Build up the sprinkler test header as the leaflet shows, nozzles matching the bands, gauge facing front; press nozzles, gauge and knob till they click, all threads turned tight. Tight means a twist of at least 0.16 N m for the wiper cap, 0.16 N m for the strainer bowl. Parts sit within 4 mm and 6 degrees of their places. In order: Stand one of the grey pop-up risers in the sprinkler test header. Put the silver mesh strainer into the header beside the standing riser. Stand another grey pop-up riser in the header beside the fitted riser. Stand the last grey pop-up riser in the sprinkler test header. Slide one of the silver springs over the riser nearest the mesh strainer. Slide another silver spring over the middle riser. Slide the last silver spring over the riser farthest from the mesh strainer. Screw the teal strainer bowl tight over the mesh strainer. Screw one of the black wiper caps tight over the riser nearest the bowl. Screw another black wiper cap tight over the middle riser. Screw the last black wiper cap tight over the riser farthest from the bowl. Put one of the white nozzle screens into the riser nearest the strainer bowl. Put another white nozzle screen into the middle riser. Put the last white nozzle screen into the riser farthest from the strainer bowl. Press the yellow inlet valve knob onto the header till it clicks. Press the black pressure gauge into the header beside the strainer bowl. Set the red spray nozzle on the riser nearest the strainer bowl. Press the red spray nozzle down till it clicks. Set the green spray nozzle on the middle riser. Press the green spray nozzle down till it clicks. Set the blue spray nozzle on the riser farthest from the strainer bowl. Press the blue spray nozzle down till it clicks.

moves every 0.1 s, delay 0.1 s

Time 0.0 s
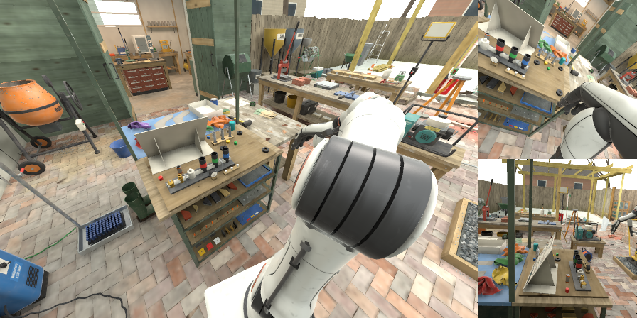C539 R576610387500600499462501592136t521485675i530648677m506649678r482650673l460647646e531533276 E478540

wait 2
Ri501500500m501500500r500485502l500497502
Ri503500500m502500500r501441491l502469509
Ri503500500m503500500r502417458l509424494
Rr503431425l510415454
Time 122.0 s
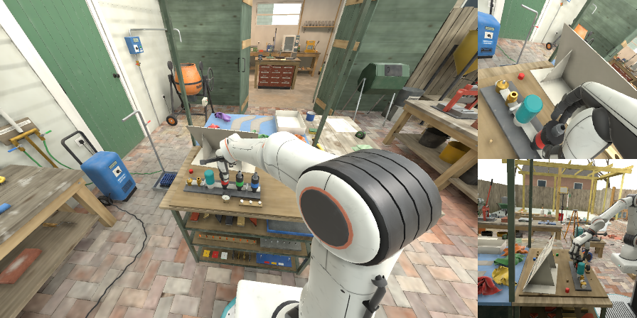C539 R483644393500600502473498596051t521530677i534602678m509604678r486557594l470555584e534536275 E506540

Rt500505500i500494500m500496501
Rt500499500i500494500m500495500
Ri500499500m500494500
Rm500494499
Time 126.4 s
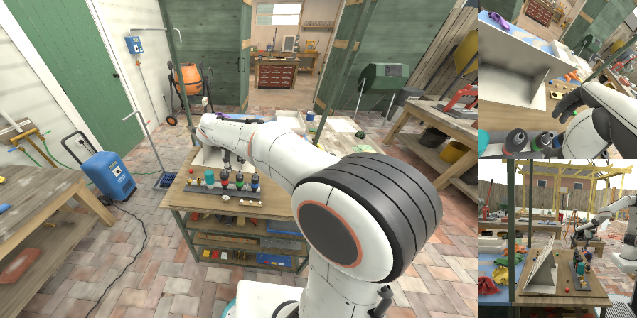C539 R500624389501600502559498580062t521525677i533608678m509608678r486557593l469556583e532535272 E506540

R551504486500491500500l501499501
R550506487500491499500l501499501
R552508486501490499500
R550509486501490500500
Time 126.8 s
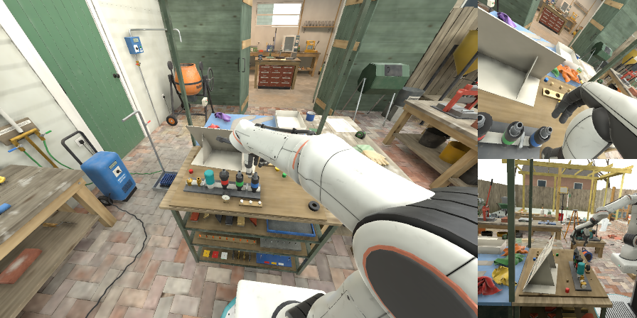C539 R522627383501600502547498588062t521525677i533608678m509608678r486557594l470555584e542533258 E506540

R550510486500489500500
R549510487500489499500
R547510488501490499500
R544511488501491499500
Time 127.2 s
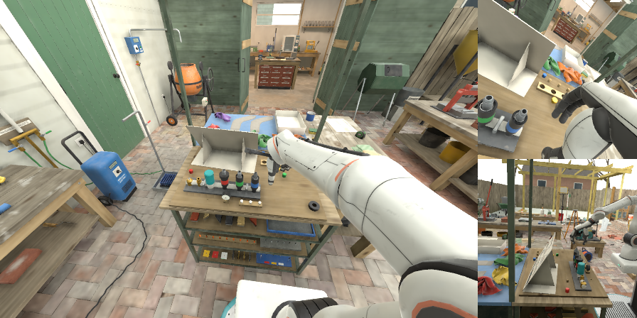C539 R543632378500600502531498595062t521525677i533608678m509608678r486557594l470555584e545533247 E506540

R540511489500491499500
R536511490500492499500
R534511491500493499500
R534511491500493499500
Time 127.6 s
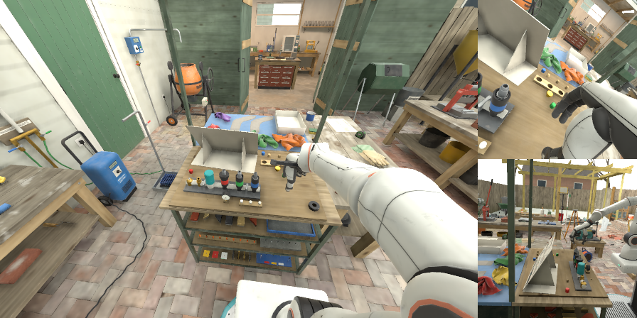C539 R559637374499600502519498598062t521525677i533608678m509608678r486557594l470555584e543533244 E506540

R534512491500493499500
R533512491500493499500
R534514491500493499500
R537517490500493499500
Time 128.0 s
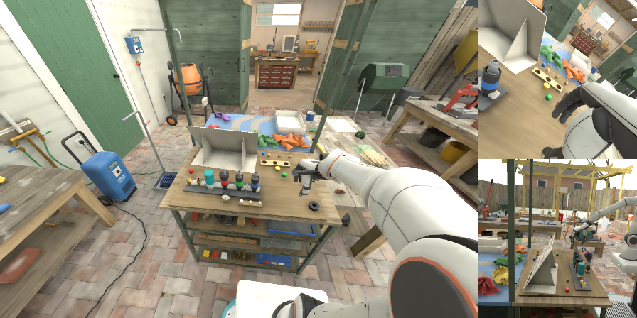C539 R574642370500600502508498600062t521525677i533608678m509608678r486557594l470555584e542533248 E506540

R539520490500493499500
R539523490500493499500
R534526491500494500500
R524525493500496500500
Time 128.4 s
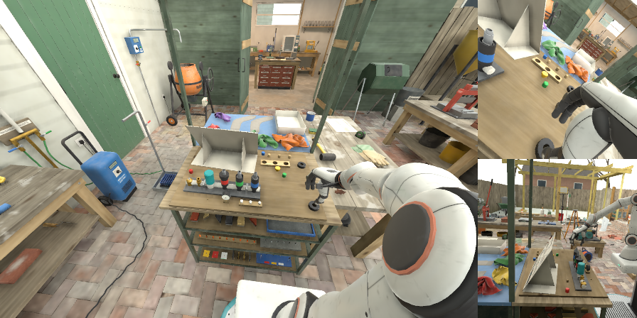C539 R591651366499600502497498600062t521525677i533608678m509608678r486557594l470555584e547533258 E506540

R515522495500497499500
R507515498
R502509499
hold
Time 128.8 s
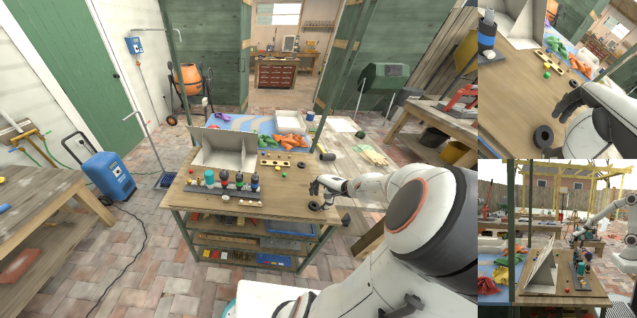C539 R596660364499600502494498600062t521525677i533608678m509608678r486557594l470555584e553534265 E506540

R500500499
hold
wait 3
R499500500
hold
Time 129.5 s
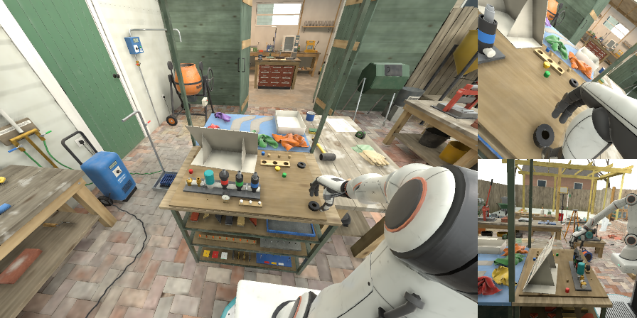C539 R596660364499600502494498600062t521525677i533608678m509608678r486557594l470555584e554534265 E506540

hold
hold
R497505500499499500500
R495511500
R496515500
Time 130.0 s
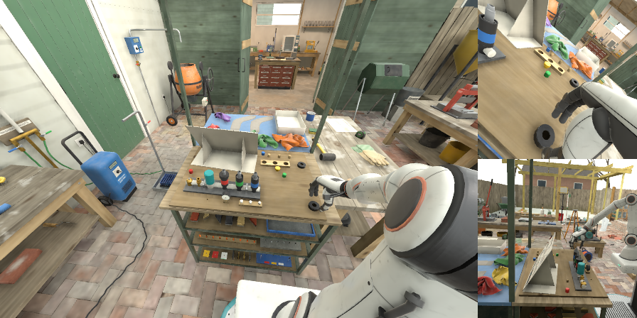C539 R596661365499600502493498600062t521525677i533608678m509608678r486557594l470555584e554534266 E506540

R498515500500499499500
R499512499
R499508499
hold
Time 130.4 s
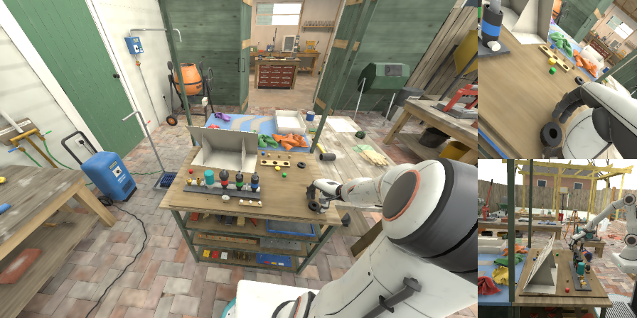C539 R595668364500600501492499600062t521525677i533608678m509608678r486557594l470555584e556535269 E506540

hold
hold
R500500500t500505500i500494500m500495500
R500501500
Rt500505500i500494500m500495500
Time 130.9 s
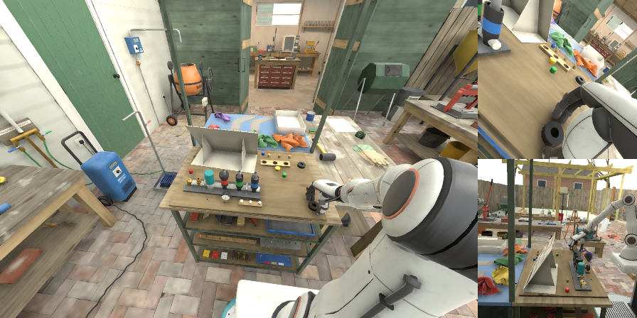C539 R595669365500600501492499600060t521526677i533607678m509607678r486557594l470555584e557535270 E506540

Rt500504500i500494500m500495500
Rt500504500i500494500m500495500
Rt500504500i500494500m500495500
Rt500504500i500494500m500495500
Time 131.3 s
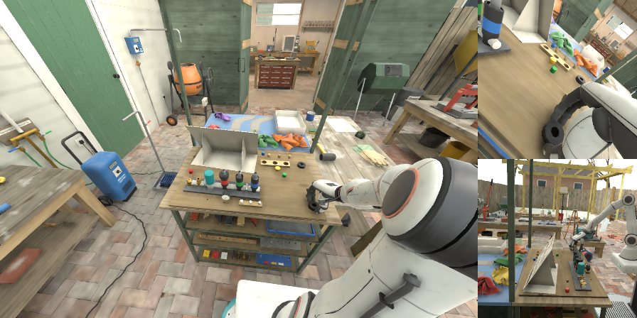C539 R595669365500600501492499600047t521531677i533598678m509600678r486557594l470555584e557535270 E506540

Rt500499500i500499500m500495500
Rt500504499i500497499m500498499
R500498499t501512498i499494498m500496498r500500497l500500498
R499491499t502520496i499491498m500494497r500500496l501501496
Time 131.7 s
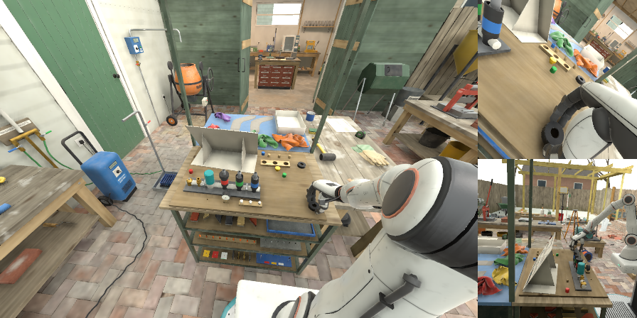C539 R595669365500600501492499600044t521530677i534596678m509596678r486557594l470555584e557535270 E506540

R496482500500501500500t502521495i499490497m500492497r500500496
R487471503r500500496l501501496
R476465506500501500500t502520496i499489498r500500496l501501497
R467464509500502500500m500491497r500501496l501501497
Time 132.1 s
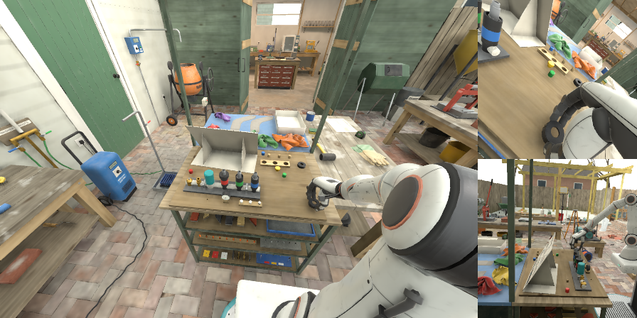C539 R592662365500600501493499600041t521533676i534596678m509596678r486557589l470556580e552534265 E506540

R461467511500503500500r500501496l500501497
R458470512500503501500
R456472512500503501500i498489497r500501496l500501497
R455474512500503501500
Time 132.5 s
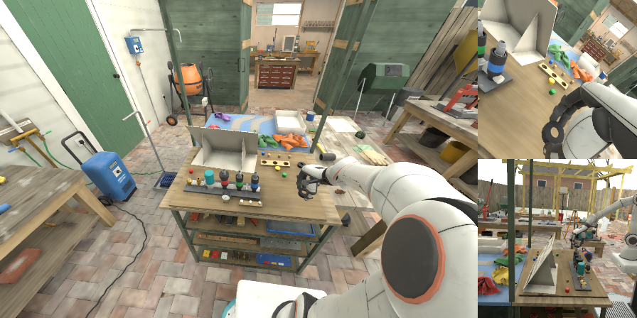C539 R576647370501600501497499600041t521533676i535595679m509596678r486558584l470558576e544532254 E506540

R454476513500503501500r500501497l500501497
R454477513500503501500r499502498
R453478513501504501500
R453480513501504502500
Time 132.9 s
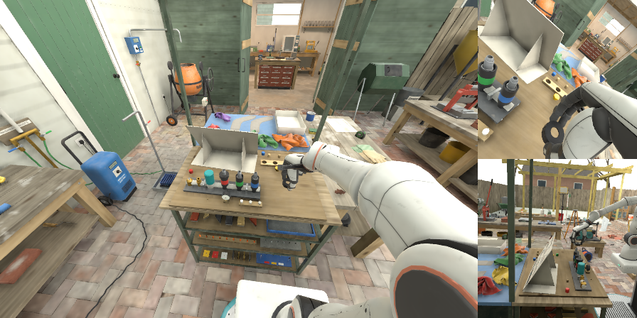C539 R556637376501600501501499600041t521533677i534595678m509596678r486559580l469559573e543533248 E506540

R454481513500503502500
R452482514500503501500
R452484514500503501500
R451486514500503501500
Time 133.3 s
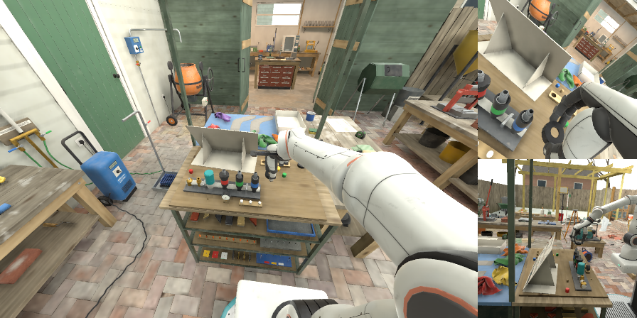C539 R536628382501600502507498600041t521533677i534595678m509596678r486560580l469559572e544533249 E506540

R451488514500503501500
R453493513500502501500
R455498512501502501500
R464506509
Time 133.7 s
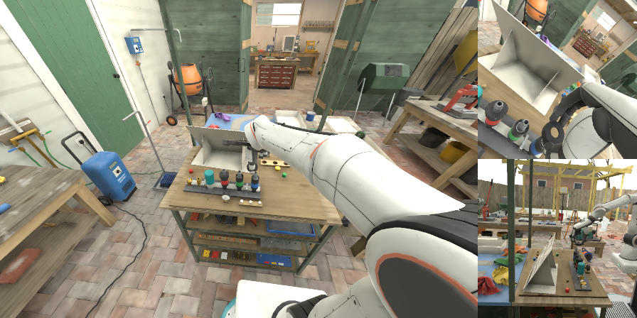C539 R514624388501600501511499599041t521533677i534595678m509596678r486560580l469559572e543533257 E506540

R476513506
R488519504
R496520501
R500517499500500501500
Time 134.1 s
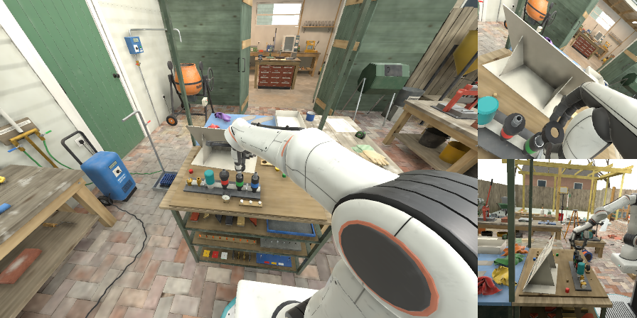C539 R502629391501600502513498599041t521533677i534595678m509596678r486560580l469559572e540533265 E506540

R501511499
R502505499t503520496m499492498r500501499
R502501499
hold
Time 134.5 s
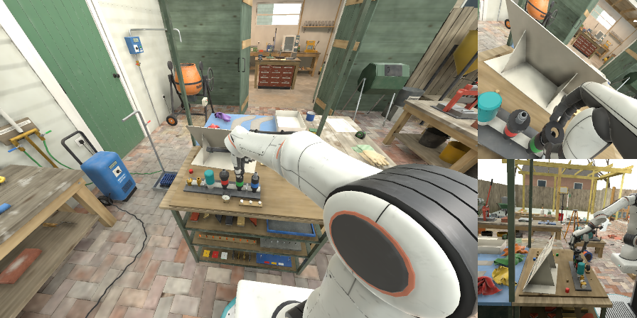C539 R502635391501600502513498599041t521533677i534595678m509596678r486560580l469559572e539534266 E506540

hold
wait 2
R502499499
hold
hold
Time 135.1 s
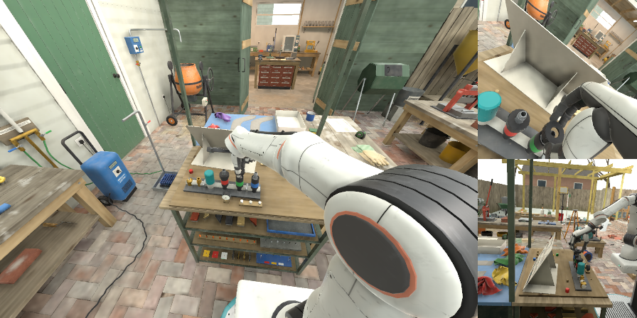C539 R502635391501600502513498599041t521533677i534595678m508596678r486561579l469559572e539534266 E506540

hold
R501500498501501499500
R499502497504501496500
R498504495506500493500
R497505495508500492500
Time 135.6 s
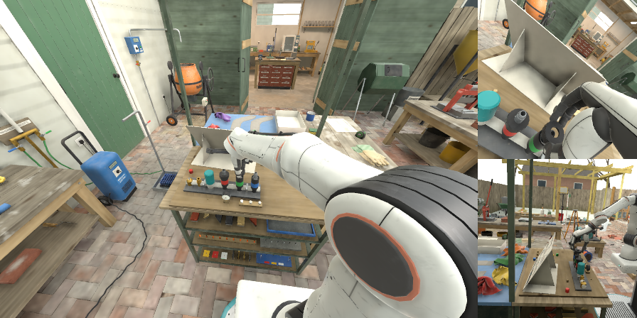C539 R502635391503600504513495599041t522533677i534595678m508596678r486561579l469559572e539534266 E506540

R498504497507500494500
R499503498504500496500
R500502499
R501501500
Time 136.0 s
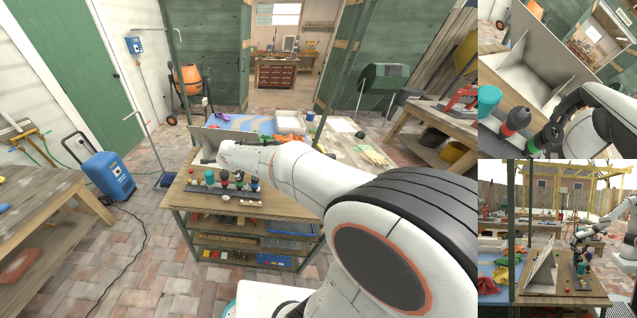C539 R502637390512598513512485598041t522533677i534595678m508596678r486561579l469559572e538533265 E506540

R503500501498500501500
R504500502497500503500
R503500502495500506500
R503501501493500508500
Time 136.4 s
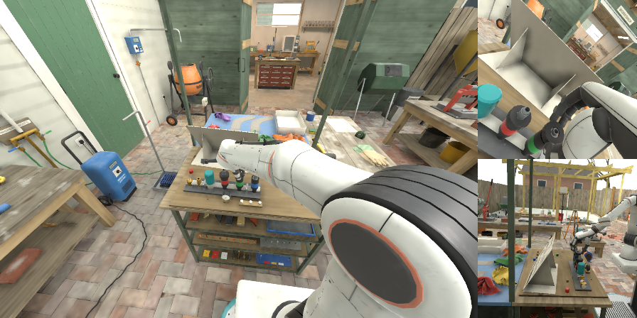C539 R502638391511599511513487598041t522533677i534595678m508596678r486561579l469559572e538534266 E506540

R502501501493499507500
R502502501496499505500
R502503500498500503500
R501504499
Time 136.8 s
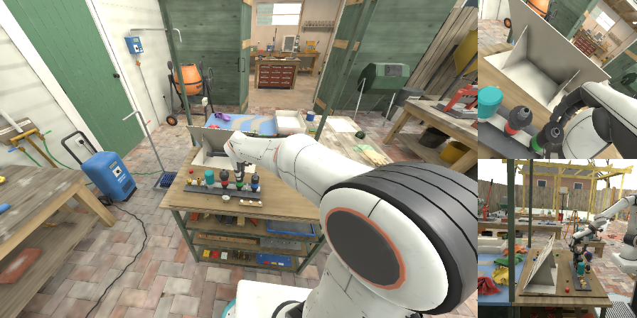C539 R502639391502600502513498599041t522533677i534595678m508596678r486561579l469559572e538534267 E506540

R501504499
R501505499
R501504499
R501502499
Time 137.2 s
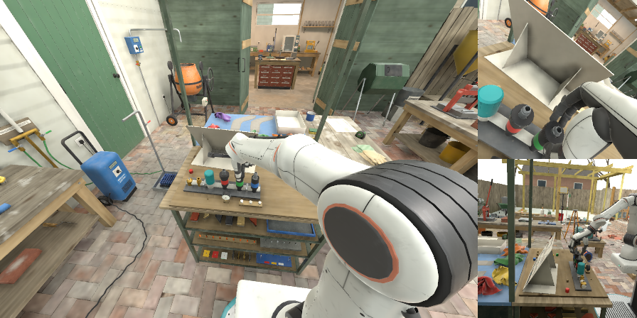C539 R502641391501600501513499599041t522533677i534595678m508596678r486561579l469559572e538534269 E506540

R501499499
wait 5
R501500499t502514497i499492498m500495498
R500501501499500500500t500504499i500498499m500498499
R494504510493500501500t500499500i500501500m500501500
R487508520487500502500t500499500i500502500m500502500
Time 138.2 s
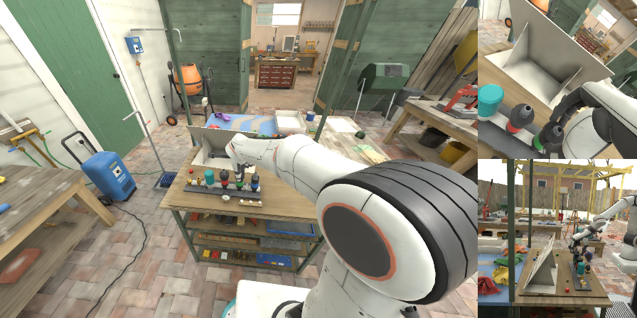C539 R502641391501600501513499599042t521532677i534595678m508596678r486561579l469559572e538534269 E506540

R487509526485500502500t502501500i500503501m500503501
R494507526485500502500t501504499i500503500m500503500
R501506524485500502500t499503499i500508500m500507500r500499502l500499502
R506506523486499503500t496503499i500509500m500508500r500499505l501498505
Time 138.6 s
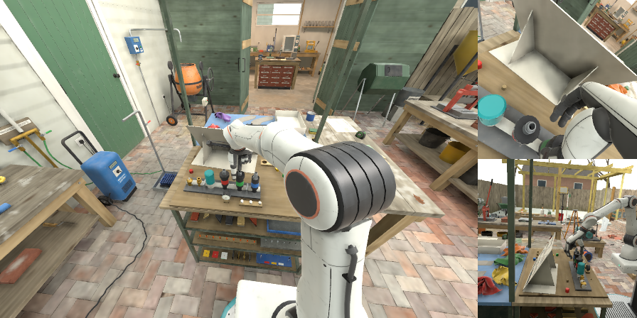C539 R497645399498598479514521597054t525522677i534598679m508598678r486561579l469559572e532540287 E506540

R511504518491499502500t493503499r500498505l500498504
R517501514497499501500t491503499r500498509l501498507
R521499507t488502500l500499505
R524499501t485500500r500499507l501500504
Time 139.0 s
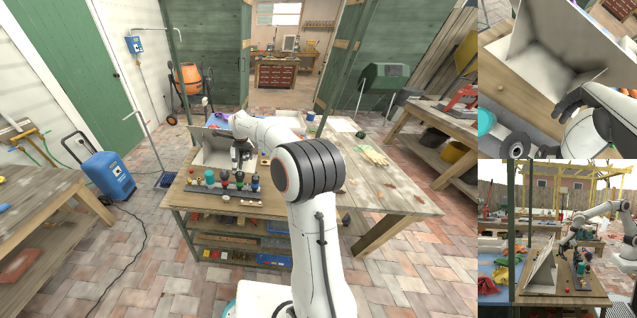C539 R500646406496594465514535593059t531526676i534606679m508606678r486558586l469557578e531547300 E506540

R522501493t484494500r500500503l501500502
R518502487t490490501r500500503l501500502
R512501482t495487501l500500502
R507500480t500488501l500500502
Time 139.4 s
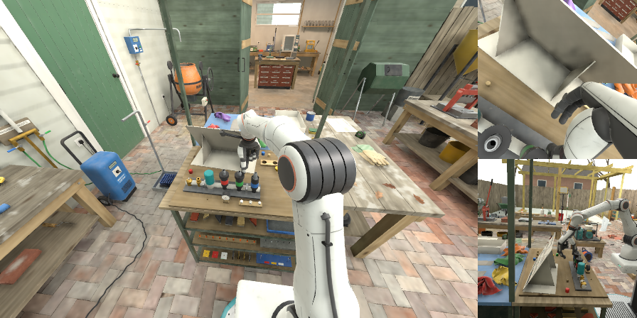C539 R508647405496594465513535593053t514532675i534606679m508606678r486557593l470556582e534546298 E506540

R500499480t503490501l501499502
R495499481t506493501
R489499484t507497501
R485500487t508499501
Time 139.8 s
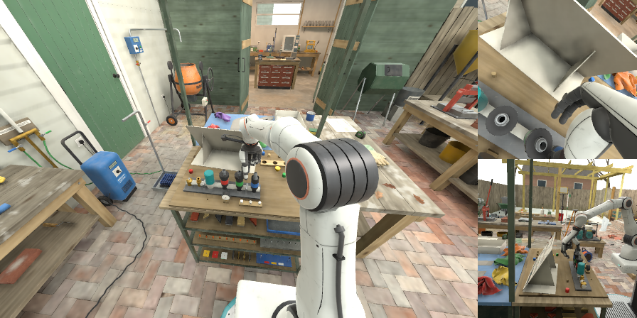C539 R509647397496594466512534593064t513521676i534606679m508606678r486557594l470555585e535542292 E506540

R482499494t508501500
R481499500t507503500
R482499507t506506500
R485498512t505508500
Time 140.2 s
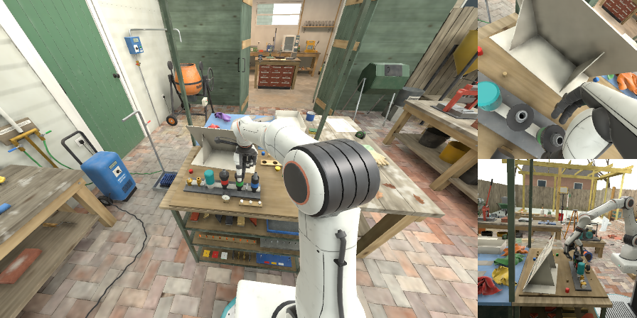C539 R502647394496594466512534593068t520517677i534606679m508606678r486557594l470555585e533542290 E506540

R491498516t503509500
R497498519t500510499
R504499519t498509499
R510499517t495509499
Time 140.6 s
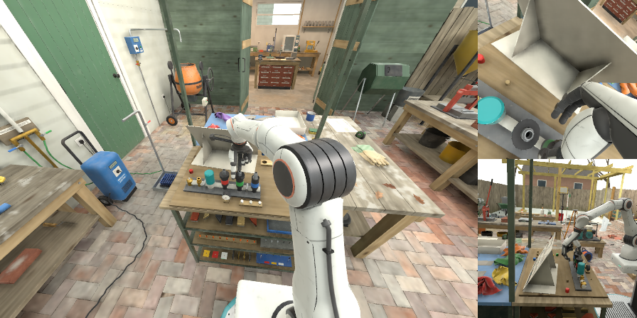C539 R497647401496594465513535593064t527521677i534606679m508606678r486557594l470555585e531545296 E506540

R516499513t493507499
R520500508t490503499
R523500501t488499500
R522501494t488494501
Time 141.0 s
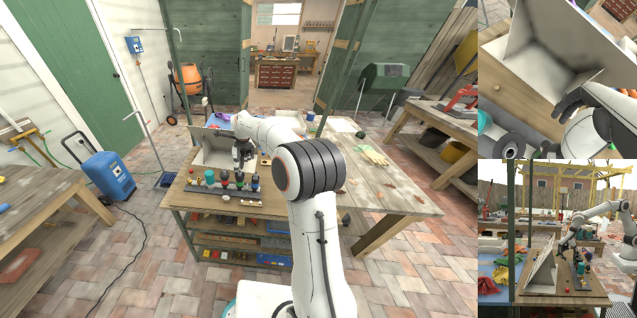C539 R502647407496594465513535593051t528534675i534606679m508606678r486557594l470555585e532547300 E506540

R518500488t492490501
R513501483t494487501
R507500480t499485501
R501499480t502487501
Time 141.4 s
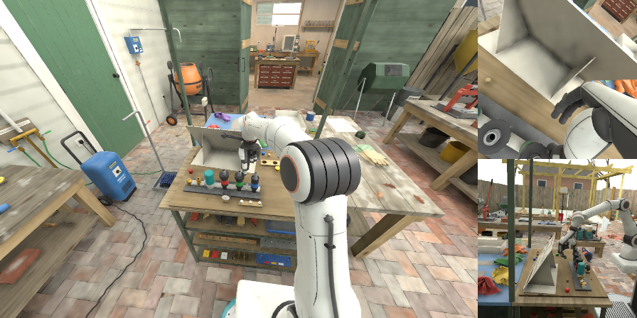C539 R509648403496594466512535593052t515532675i534606679m508606678r486557594l470555585e534545296 E506540

R494499481t504489501
R489500483t507493501
R485499488t508497501
R482499493t508501501
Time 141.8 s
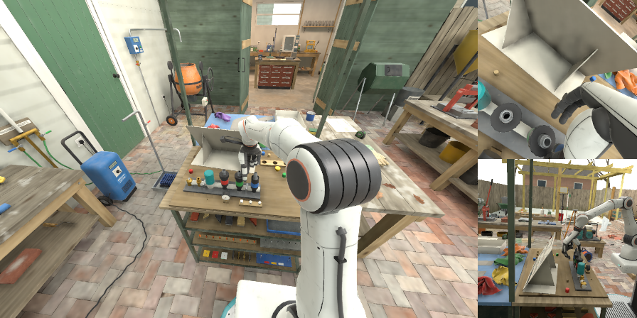C539 R508648396496594466512534593066t515519676i534606679m508606678r486557594l470555585e535542291 E506540

R481499500t507503501
R482499506t505505501
R485498511t504507500
R488499515t502509500
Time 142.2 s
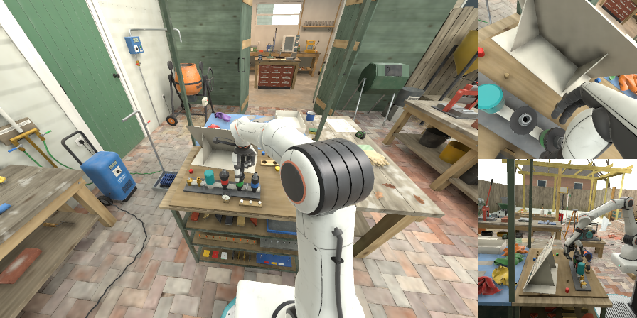C539 R500648395496594466512534593069t523516677i534606679m508606678r486557594l470555585e532542292 E506540

R494499520t500510499
R501499521t498509499
R508499520500496500500t497508499
R513499516501492500500t496506499
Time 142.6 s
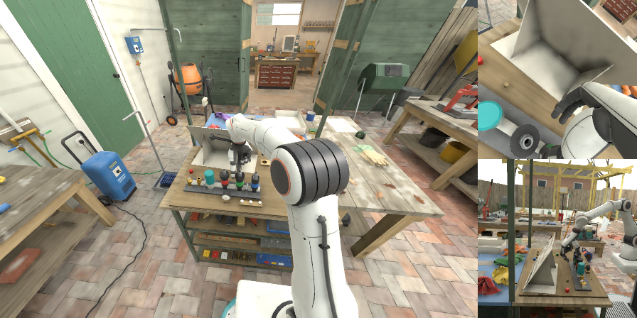C539 R497648403496594465513535593061t526524677i534606679m508606678r486557594l470555585e530546298 E506540

R518499510501491501500t494504499
R521500503501491501500t491500500
R520500495501490500500t492496500
R517499488502491500500t494494500
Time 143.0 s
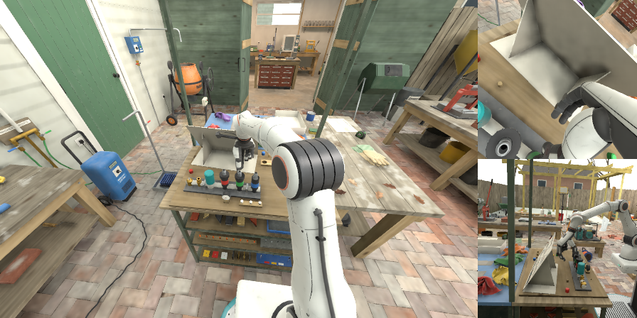C539 R503648408500594465501535594052t524533676i534606679m508606678r486557594l470555585e532548302 E506540

R513496480507491501500t496491501
R510493475513491501500t499490501
R504491470516491502500t501491501
R497492468517491503500t502495501
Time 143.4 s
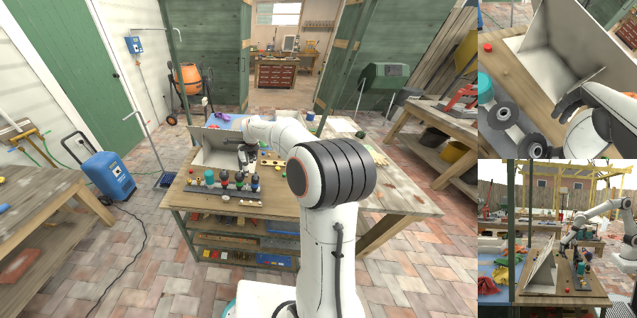C539 R509647401504597475488525596059t517526676i534606679m508606678r486557594l470555585e536541290 E506540

R487492472516491503500t503502500
R480493478514492503500t503504500
R486496487508496502500t502504500
R495499495503499501500t501502500
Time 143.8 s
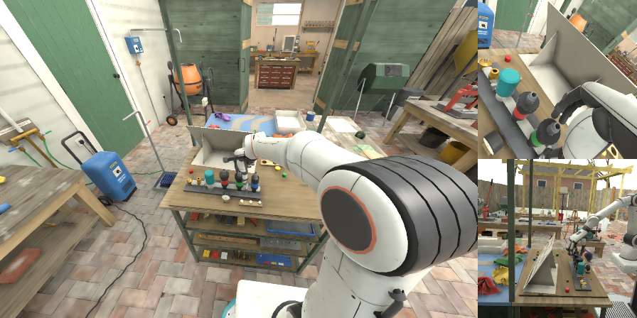C539 R504644392501600500474501597060t520525677i534606679m508606678r486557594l470555585e540534271 E506540

hold
R501500500499500501500
hold
hold
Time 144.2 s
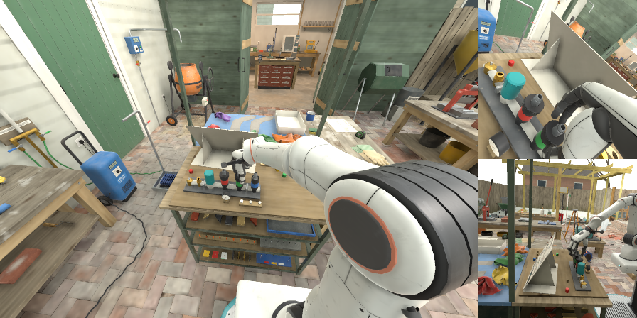C539 R502644390500600502473498596058t521526677i534606679m508606678r486557594l470555585e540534269 E506540

Rt500503500i500495500m500497500
R501499500t500505500i500493500m500495500
R501499500499500500500i500493500m500495500
Rt500504500i499493500m501495500
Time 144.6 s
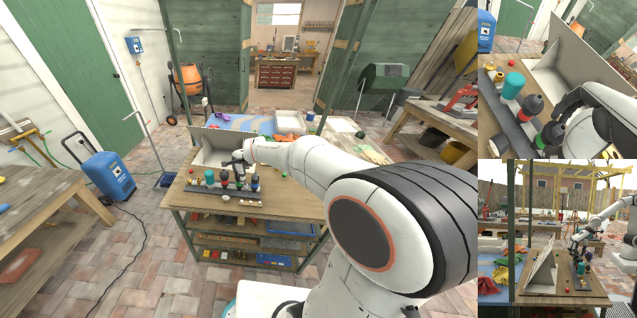C539 R502644391500600502474498596053t521529677i534602679m508604678r486557594l470555585e540534269 E506540

Rt500504500i500493500m501495500
Rt500499500i500493500m500495500
Ri500498499m500494500
Rm500494500
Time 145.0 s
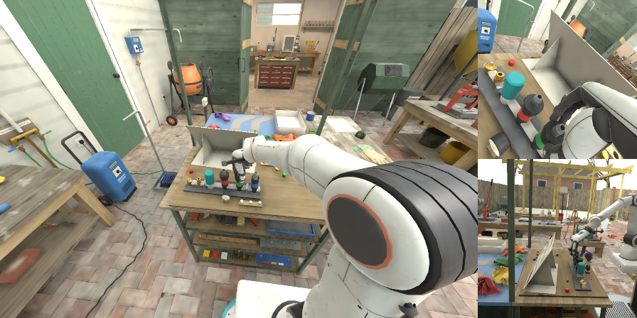C539 R502644391500600501474499596044t521531677i534596679m509597678r486557594l470555585e540534269 E506540

R501499498t501507499i499494499m500498499r500500499l500500499
R501499498500505500500t501514498i499490499m499496498r500500496l500501497
R501499498500510500500t501520496i498488497m499492496l501500496
R501499498500512500500i498488496r500500496l501501496
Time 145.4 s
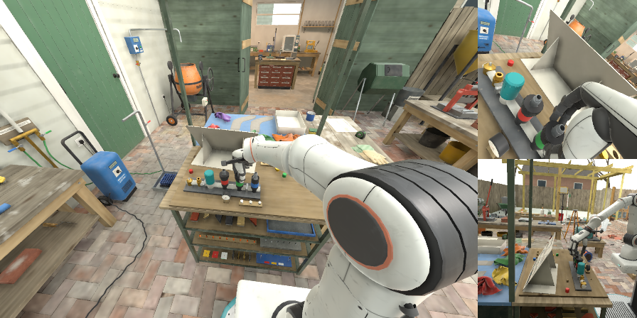C539 R502644391500600501476499597043t521531677i534595679m509596678r486557593l470555584e540534269 E506540

R501499498500513500500r500500496l501501496
R501499498500515500500t503518496i498488497r500500496l501501496
R501499498500516500500r500501496l500501497
R501499499500518499500m500491497r500501496l500501497
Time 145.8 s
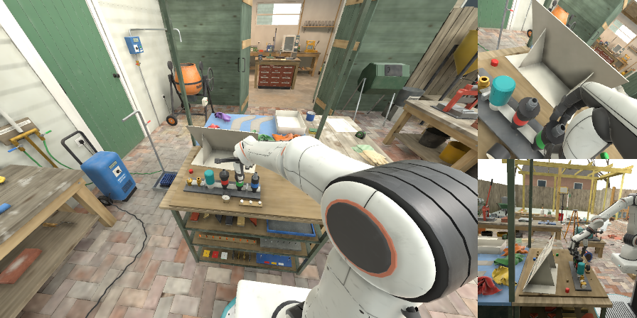C539 R502644391499600501496499600041t519533676i534595678m509596678r486557587l470557578e539534269 E506540

R501499499500519499500
R501499499500519499500t504517497i498487497r499501496l500501497
R502499499500519499500
R502499498500519500500
